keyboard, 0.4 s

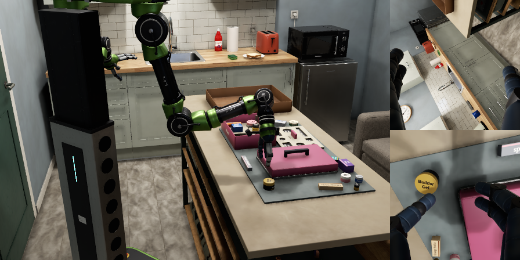R 268 717 1444, 0 100 1, -7 -1 100, 52, tips 0 -35 146, 12 34 147, -12 34 147. L -384 513 2177, 59 45 67, -58 82 -4, 126, tips 0 75 145, 12 -74 147, -12 -74 147. Base. Camera 827, -1 38 93, 100 2 0

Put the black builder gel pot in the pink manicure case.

R> d4 f36 s35 e7 x1 L> d1
